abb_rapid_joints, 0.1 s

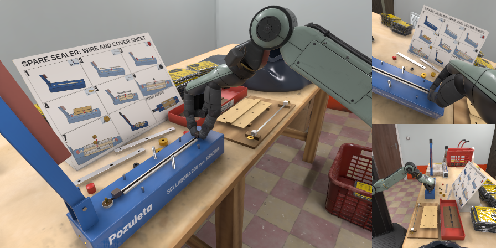R joints -69 8 113 8 -82 14, 210 526 79, -24 13 -96, 47 88 0, 0, tips 20 43 148, 22 68 150, 8 52 81, -14 50 72. Torso joints 632. Base. Camera -239 406 352, 83 28 -48, 27 -96 -9
MoveAbsJ [-69.2,8.1,113.4,8.1,-82.4,14.4], vmax, fine, tool0;
g_MoveTo 0.0;
Set_thumb [19.7,43.4,148.1];
Set_index [21.6,68.3,149.8];
Set_middle [7.8,52.3,81.1];
Set_ring [-13.9,49.6,72.3];
Set_torso [631.9];
Set_base [0.0,0.0,0.0];

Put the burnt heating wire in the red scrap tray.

MoveAbsJ [-68.3,8.1,113.2,10.1,-82.3,14.6], vmax, fine, tool0;
Set_thumb [21.6,63.1,141.4];
Set_index [24.4,49.3,141.8];
Set_middle [7.8,52.3,77.1];
Set_ring [-13.9,50.6,69.3];
Set_base [0.1,0.0,0.0];
